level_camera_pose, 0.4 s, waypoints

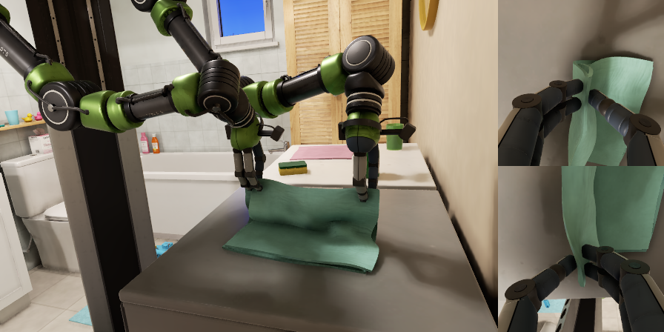R -6 226 745, 8 99 13, -44 15 -88, 3, tips 0 -12 147, 12 8 148, -12 8 148. L 201 228 641, 7 99 14, -46 15 -87, 4, tips 0 15 146, 12 -6 147, -12 -6 147. Camera 1191, -2 25 97, 100 9 0
R499557436508599513456515412003t500500500i500500500m500500500 L550557410507599514454515413004t500500500i500500500m500500500

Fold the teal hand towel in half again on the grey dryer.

R491561424524591533466539415000t500511495i500491496m500491496 L543561398519591538458542420000t500490496i500506497m500507497
